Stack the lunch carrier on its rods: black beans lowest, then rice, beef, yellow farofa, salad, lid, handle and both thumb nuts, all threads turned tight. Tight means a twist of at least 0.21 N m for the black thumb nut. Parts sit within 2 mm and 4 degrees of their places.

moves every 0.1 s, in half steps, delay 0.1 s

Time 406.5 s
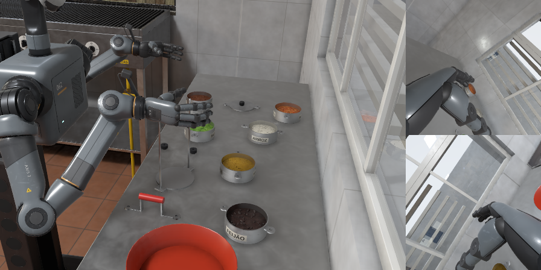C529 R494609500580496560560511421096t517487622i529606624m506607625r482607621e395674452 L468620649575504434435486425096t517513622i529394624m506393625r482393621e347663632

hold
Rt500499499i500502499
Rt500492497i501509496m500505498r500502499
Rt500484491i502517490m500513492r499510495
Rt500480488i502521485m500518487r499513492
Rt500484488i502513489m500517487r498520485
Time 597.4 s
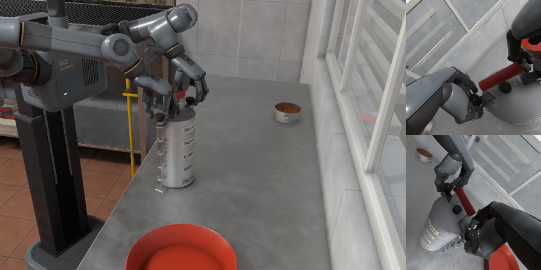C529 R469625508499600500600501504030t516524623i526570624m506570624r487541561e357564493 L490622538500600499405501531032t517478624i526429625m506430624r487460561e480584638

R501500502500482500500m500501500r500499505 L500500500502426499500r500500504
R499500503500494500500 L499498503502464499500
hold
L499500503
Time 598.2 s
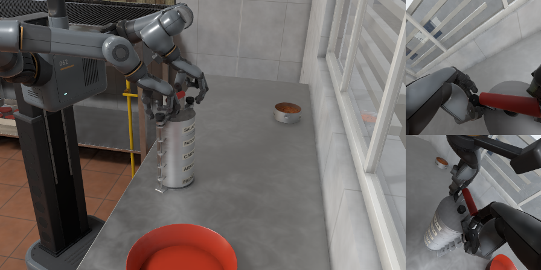C529 R469626509500600500598500517032t517523623i526571625m506571625r487540566e357567491 L490622538501600499401501489032t517477624i526429625m506429624r487460566e477581625

R500498500500502500500i499495500m500495500 Li499506500m500504500
Rt500503500i500496500m500495500 L500500500500502500500t500496500m500504500
Rt500503500 L500500500t500496499i500503499m500501500
Rt501511497i500494498m500495498r500500499 L500500500500506500500t501484495i499508497m500506497r500499498
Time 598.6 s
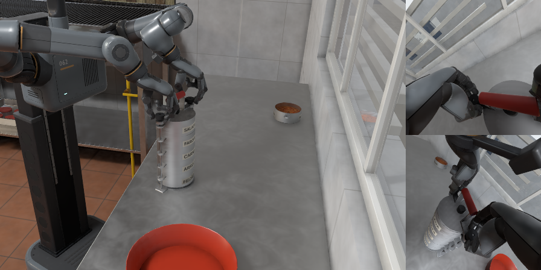C529 R469625509500600500599500516023t517526623i525566625m506566625r487540566e357567491 L490622538501600499401501490023t517473624i525435625m506434624r487460566e477581625

R500500500500502500500t502523493i499488496m500490496r500500497 L500500500500526500500t503474491i499513495m500511495r500500497
R500500500500506500500t503527490i499486495m500488494 L500500500500550500500r500500497
R501500502500526500500t503524491m500489495r500500497 L499500503500576500500t503475491i499513496m500511496r500500497
R503500501498548501500t503524492i499486496m500488496r500500497e501474519 L499500503500592500500t503474490r500500497
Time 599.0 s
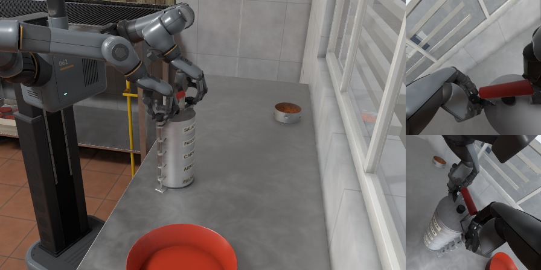C529 R469626508499600500599500512019t517529623i525564624m506564624r487540564e357566491 L490622538501600500401501517019t517471623i525436624m506435623r487460563e478582630

R503500501498568501500t502523492m500489496r500500497 L499498503498594501500t503475491m500510496r500500497
R503500501500580500500t502521493i499487496m500490496r500500497 L501498502498590501500t503478492i499512496m500509496r500500497
R502500499500590500500t502519495i499490497m500492497r500500497e534462535 L502500499500584500500t502481494i499511497m500508497
R502500499500598500500t502514497i499492498m500494498 L500500500500576500500t502483494i499510497m500507497r500499498
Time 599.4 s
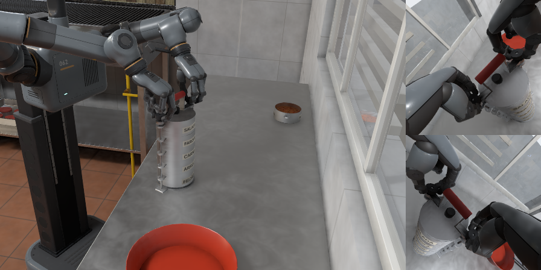C529 R469626509499600500591501459019t516529623i525564624m506564624r487540560e359560496 L490622539501600500436501577019t517471623i525436624m506435623r487460559e481588645

R502500499500600500500t502511497i499494498m500495498r500501498e565460553 L500498500498558501500t501484495i499509497m500506498r500499498
R502500499500592500500t502509498i500495499m500497499 L502498499499534503500t501485496
R499500498500566500500t502506498i500497499m500498499r500501499 L500498500499514503500t501486496i499508498m500506498r500499499
R500500500500530500500t502506499r500502499 L500500500500504500500
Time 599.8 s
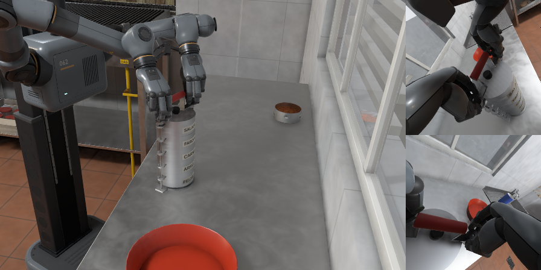C529 R470625508499600500544500410020t516527623i525564625m506564624r487541557e372552506 L490622539500600500468501595019t517471623i525436624m506435624r487459557e483594649

Rt502507499 Lr500499499
Rt502512497i500494498m500496498r500501500
R500500500t502516496i499492498m500494498 Lt501484495i499509497
hold
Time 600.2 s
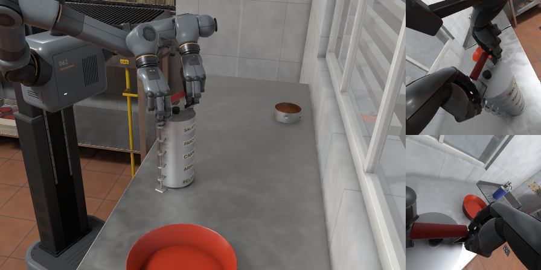C529 R470625508499600500537500407020t517528623i525564624m506564624r486543557e375552509 L490622539501600500469501595019t517471623i525435625m506435624r486457556e483594649

Rm500494498
L500498500
Rt502513497 Lt502482494i499510497m500508497
Rt502512497i499494498m500495498r500500499
Rt502511498m500496499
Rt501510498i500495499m500497499
Rt501507498i500496499m500498499 Lt501487496i499507498m500505498
Rt500502500i500499500m500499500 Lt500496499i500502499m500502499
R500500500500494500500t500499500i500501500m500501500 Lt500501500i500499500m500499500
R500500500500470500500t500499500 L500498500500498500500t500501500i500499500m500499500
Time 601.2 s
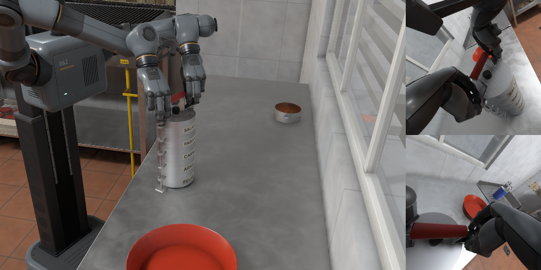C529 R470625508499600500538500407022t517526624i525564625m506564625r486543556e375552509 L490622539501600500469501595021t517472623i525435624m506434624r486457556e483594649

R498500501500444500500t500499500i500502500m500502500e455512470 L500498500500492500500t500501500i500498500m500498500
R497500499502422499500t500498500i500503500m500502500 L499500498500472500500t500502500i500498500m500498500
R497500499502406499500t500496500i501505500m500505500r500499502e435534450 L497500499500448500500t500503500i500497500m500497500e492464491
R497500499502402499500r500498506 L497500499500426500500m500499500
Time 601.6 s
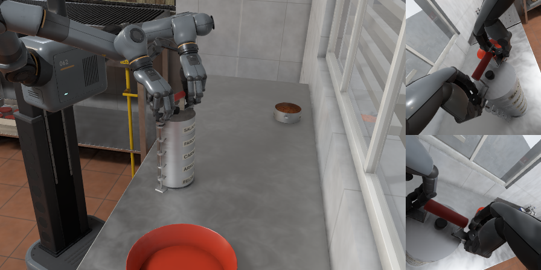C529 R470626508499600500576501435026t517524624i525567625m506567625r486543556e366555502 L490622539500600499454501589026t517474623i525432624m506432624r486457556e483593649

R497500499502404499500t500499500i500503500r500497507 L499500498500412500500t500502500i500498500m500499500r500501504
R499498498502414499500r500499506e476532472 L501500497502404499500t500502500m500499500r500501505
R502500499500426500500r500500505 L504500499502398499500i500499500r500501505
R502500499499450498500 L503500501500402500500i500499500r500501505
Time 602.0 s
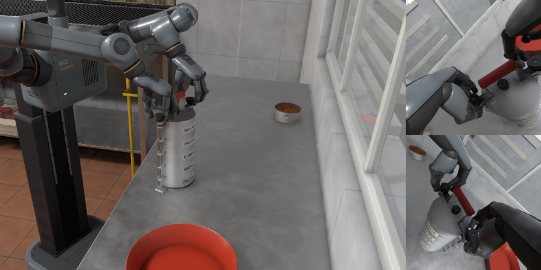C529 R469625509499600500600501499032t517522624i526571625m506571625r487540564e357563494 L490622539501600499408501540030t517477623i526430624m506430624r487459560e480584640

R500500500502472499500 L502500499500414500500r500501505
L500500500502446499500m500499501
R499498503500498500500 L498500501502480499500r500500502
Lr500500501
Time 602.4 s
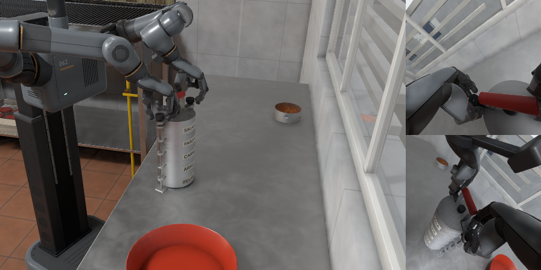C529 R469626508499600501598500517032t517522624i526571625m506571625r487540566e358566491 L490622538501600499401501489032t517477623i526429625m506429624r487460566e477580626

Lr500500501
hold
hold
hold
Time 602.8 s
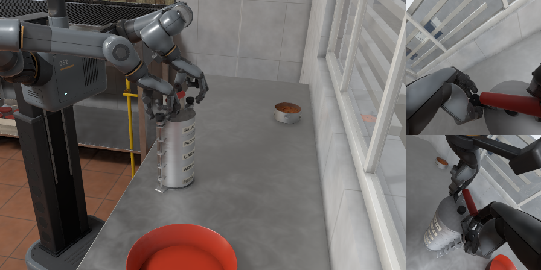C529 R469625509499600500598500517032t517522624i526571625m506571625r487540566e358566492 L490622539501600499401501489032t517477623i526429625m506429625r487460567e476580625

L499500498
hold
hold
hold
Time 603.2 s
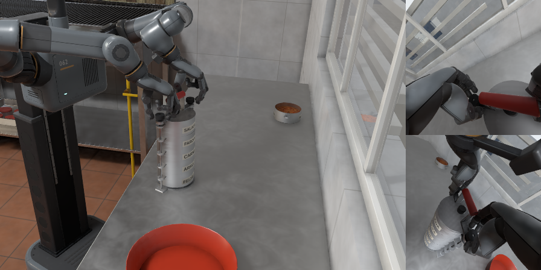C529 R469625509499600500598501517032t517522624i526571625m506571625r487540566e358566492 L490622538501600499401501489032t517477623i526429625m506429625r487460567e476580625

hold
R499500498t500506500i499494500m500495500 Lt500497501i500504500m500506500
L500500500
R500500500500502500500t500505500m500495500 Lt500496500i500505500m500505499
Rt501508498i500497499m500497499 L500502500500502500500t500499500i500501500m500501500
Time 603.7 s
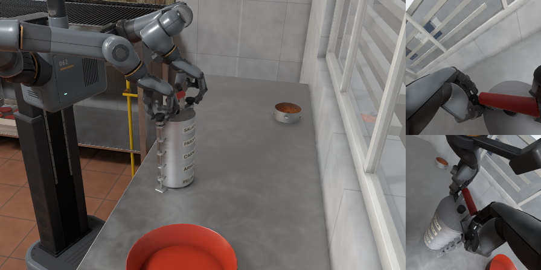C529 R469625508499600500599501517024t517526624i525566625m506566625r487540566e357566492 L490622538501600499401501489025t517475624i525432625m506434625r487460567e476580625

Rt502518494i499492497m500494497r500500497 Lt501489497i500504499m500506498r500500499
Rt502523492i499490497m500491496 L500500500500506500500t502475492i499511497m500512495r500500497
R500500500500502500500t502521493m500492496r500500497 L500500500500526500500t504465485i499517494m500517492
R501498502500506500500t502523492i499489496m500491496r500500497 L500498500500548500500t503469487i499515495r500500497
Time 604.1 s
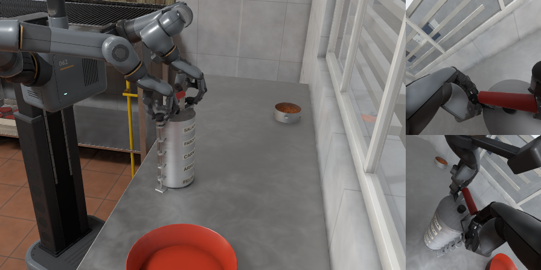C529 R469626508499600500599501516020t517529623i525565624m506565624r487540564e357566492 L490622538501600499400501494019t517471623i525436624m506435624r487460565e477580625

R503498501500524500500r500500497 L501498502501574502500t502472490i499513496m500516494r500500497
R503498501500548500500t502522493r500500497e501472519 L501500502501594502500t502478493i499510497m500514495r500500497
R503498501498568501500t503521493i499490497r500500497 L499500503498594501500t501481494i499508498m500511496r500500497
R503500501498580501500 L499500503498590501500t501483494i500506498m500509496r500500497
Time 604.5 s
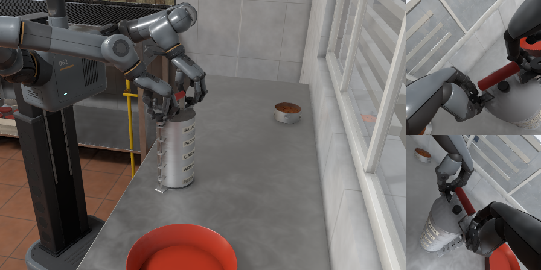C529 R469626509499600500600501490019t516529623i525565624m506565624r487540560e357563493 L490622538501600500414501551019t517471623i525436624m506435625r487460561e480583638

R502500499500590500500t503520493i499491497m500492497r500501498 L501500502498584501500t500487496i500504498m500508497
R502500499500598500500t503519494e551460547 L500500500498576501500t500491498i500503499m500506498r500499498
R503498498500600500500i499492498m500493497r500501499 L502498499498558501500t500490497i500504499m500507497r500499498
R502498499499594498500r500501499e567468556 L502498499498534501500t500485496i500506499m500509497
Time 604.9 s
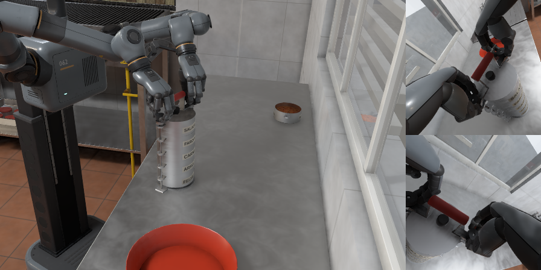C529 R469626508499600500570501428019t516529623i525565624m506565624r487541558e365555501 L490622539501600500459501591020t517472623i525435624m506435625r487459558e482591648

R501498497499566498500r500501499 L502500499500514500500r500499499
R499498498500528500500 Lt500482495i499508498m500510496
Lt500481494
Rt504518494 Lt500482495r500499500
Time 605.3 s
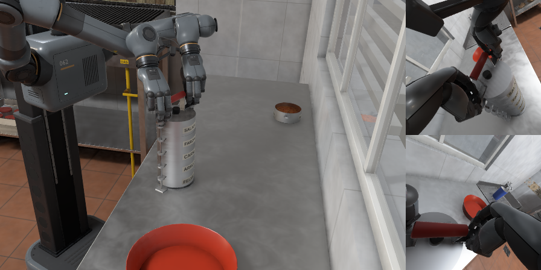C529 R470626508500600500537500407020t516529623i525565624m506565624r486542557e375551509 L490622539501600499469501595020t518472623i525436624m506435625r487458557e483594649

Rt504516495m500493498 Lt500484495i500506498m500509496
Rt502508498i500496499m500497499 Lt500492498i500503499m500504498
Rt499500500i500501500m500501500 Lt501500500i500499500m500500501r500501500
R501500497501482502500t499499500 Lt500501500m500499500
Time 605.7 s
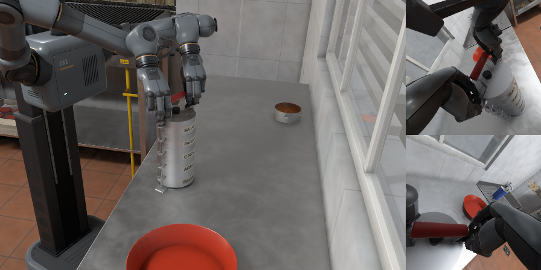C529 R469625508500600499537500407021t516528623i525565624m506565624r486542557e375551510 L490622539501600499468501595021t517472623i525435624m506435624r486457557e483594649

R500500500501458502500t499499500i500502500m500502500 L499500498500498500500t500501500i500498500m500498500
R499500498502432499500t500499500i500502500m500502500e447518461 L499500498500482500500t499502500i500498500m500498500
R497502499502410499500t500498500i500504500m500504500 L499500498500460500500t500503500i500497500m500497500
R496500501500402500500t500498499i500502500m500502500 L499500498500436500500t500503500i500497500m500497500
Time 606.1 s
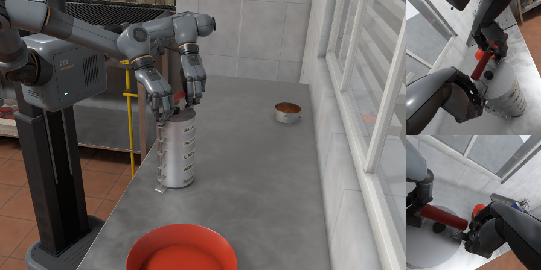C529 R470625508499600500570501428026t516525624i525568624m506568624r486542557e368553504 L490622539501600499459501591026t518475623i525433624m506433625r487458557e482593649

R497500499502402499500e452538458 L498500497501418502500t500502500m500497500r500501502
R499500498502408499500t500498500i500501500r500499504 L499500498502408499500i500498500r500501505
R500500500502418499500m500501500r500499505 L502500499502402499500t499501500r500501507
R500500500502438499500t501499501m500501501r500499505 L503498501500402500500
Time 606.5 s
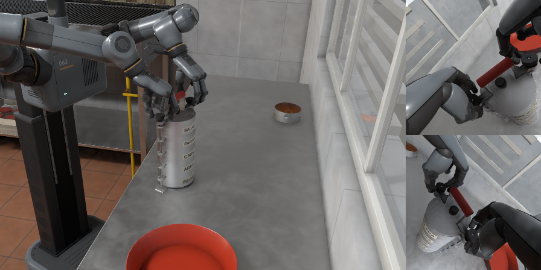C529 R469625508499600500600501492030t516523623i526570624m506570624r487542559e358561495 L490622538500600499413501549031t518477623i526430624m506429625r487459560e481584642

R500500500502462499500i500501500r500499505 L502498499502406499500r500500505
R499500503500482500500r500499505 L500500500502426499500
R499500503500494500500 L498500501502464499500r500500502
hold
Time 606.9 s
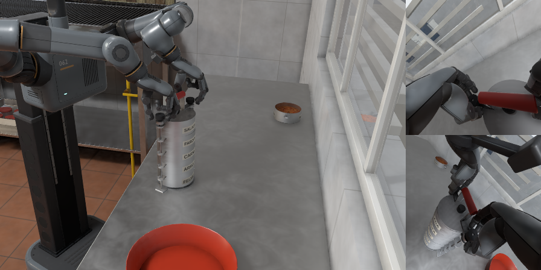C529 R469626508499600500599501517032t517522624i526571624m506571625r487540565e358566492 L490622538501600499400500490032t517478623i526429624m506429625r487459566e477580626

Rr500500501
hold
hold
Rt500503500i500499500m500497500 Lt500498500i500501500m500503499
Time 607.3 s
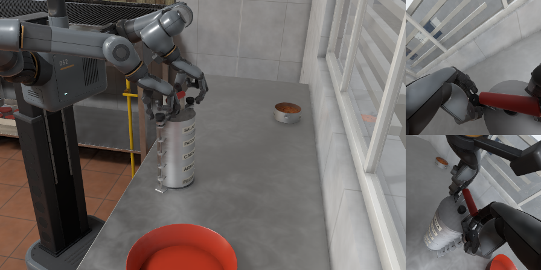C529 R469626509499600500599501517032t517522624i526571624m506571625r487540567e358566492 L490622538501600499401501489032t517478623i526429624m506429625r487459566e476580625

R499500498t500506500i500496500m500495500 Lt500495500i500504500m500506499
R500500500500502500500m500495500 L500500500500502500500m500505500
Rt500504500i500496500m500496500 Lt500496500i500504500m500503500
Rt500501499i500501500m500499499 Li500501500m500501500
